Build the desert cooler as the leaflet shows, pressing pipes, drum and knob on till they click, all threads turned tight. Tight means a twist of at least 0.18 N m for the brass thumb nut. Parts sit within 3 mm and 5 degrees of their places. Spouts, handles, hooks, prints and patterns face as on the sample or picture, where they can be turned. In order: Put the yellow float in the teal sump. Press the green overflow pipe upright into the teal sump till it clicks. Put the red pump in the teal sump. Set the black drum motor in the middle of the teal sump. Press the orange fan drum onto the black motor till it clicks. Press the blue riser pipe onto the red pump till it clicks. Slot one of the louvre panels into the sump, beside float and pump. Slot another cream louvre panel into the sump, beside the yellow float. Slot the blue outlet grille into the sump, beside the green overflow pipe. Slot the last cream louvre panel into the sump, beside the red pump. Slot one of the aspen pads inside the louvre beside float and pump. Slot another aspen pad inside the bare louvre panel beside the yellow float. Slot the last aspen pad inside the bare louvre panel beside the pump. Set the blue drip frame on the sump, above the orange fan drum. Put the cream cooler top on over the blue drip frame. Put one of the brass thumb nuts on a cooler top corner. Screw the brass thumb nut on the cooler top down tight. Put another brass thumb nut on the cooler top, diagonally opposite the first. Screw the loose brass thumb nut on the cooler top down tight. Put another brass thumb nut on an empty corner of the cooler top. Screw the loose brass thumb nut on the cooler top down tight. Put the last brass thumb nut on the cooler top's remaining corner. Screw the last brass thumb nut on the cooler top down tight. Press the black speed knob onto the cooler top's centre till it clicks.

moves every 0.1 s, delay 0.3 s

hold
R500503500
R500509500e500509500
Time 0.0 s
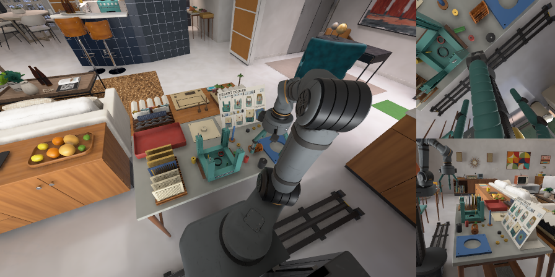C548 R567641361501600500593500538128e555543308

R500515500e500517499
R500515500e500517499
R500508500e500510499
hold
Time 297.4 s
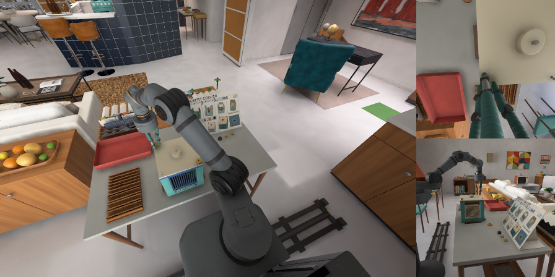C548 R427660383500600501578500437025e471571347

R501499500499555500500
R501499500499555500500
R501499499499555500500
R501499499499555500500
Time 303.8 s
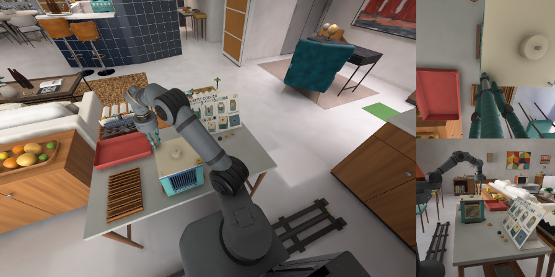C548 R427660384500600500584500446025e471571347

R501499500499556500500
R501499499499556499500
R501499499499554499500
R501499498500535500500
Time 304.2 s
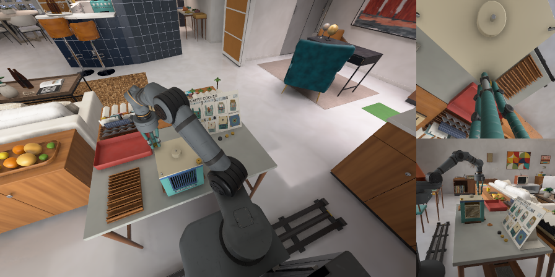C548 R427660384500600500520500402025e471570347

R500499498500515500500
hold
hold
R500499499499501500521
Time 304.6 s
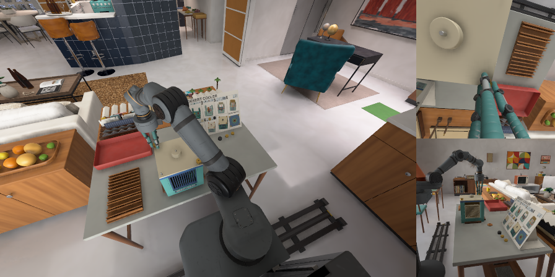C548 R427660383500600500471500404025e470569346

R500498499
hold
R500498500
R500495501
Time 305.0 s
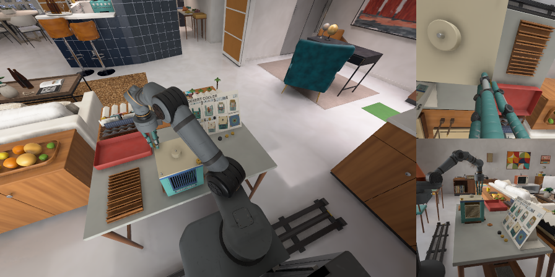C548 R427660383500600499470500405031e470570346

R500491501
R501484500
R501480500
R500483500
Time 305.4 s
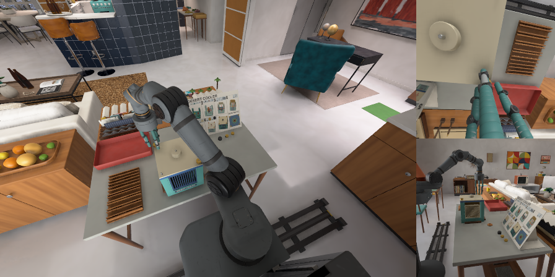C548 R427657383500600499470499405046e470569346

R499489500
R500495500
hold
hold
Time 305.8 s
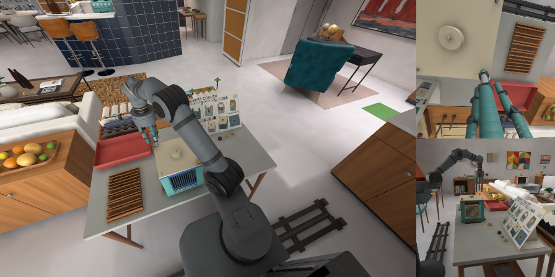C548 R427650383500600500470500405046e471567345

hold
hold
B500494500
B500482500
B500469500
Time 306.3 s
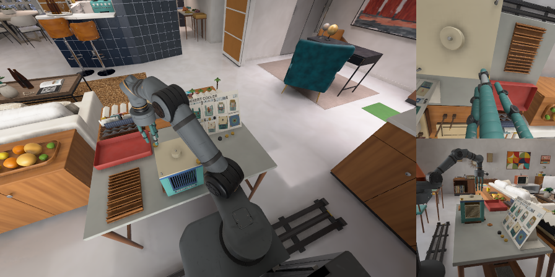C548 R427650383500600499470500405046e471567345

B499458500
B499449500
B500443500
B499439500
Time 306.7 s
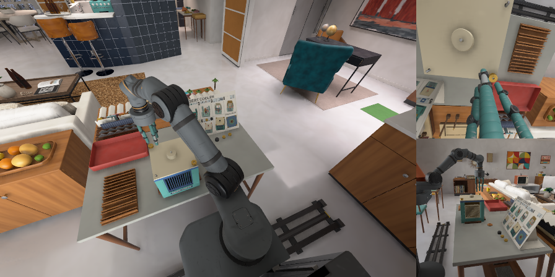C548 R427650383501600500470500405046e471567345

B499437500
B500438500
B499441500
B499447499
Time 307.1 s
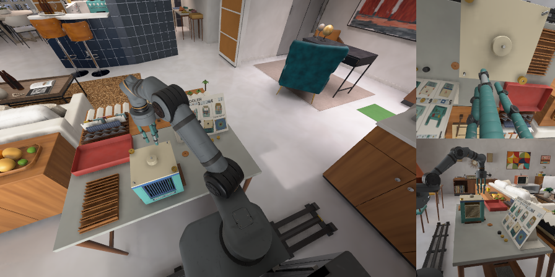C548 R427650383500600499470500405046e471567345

B500455499
B500465500
B500477500
B500489500
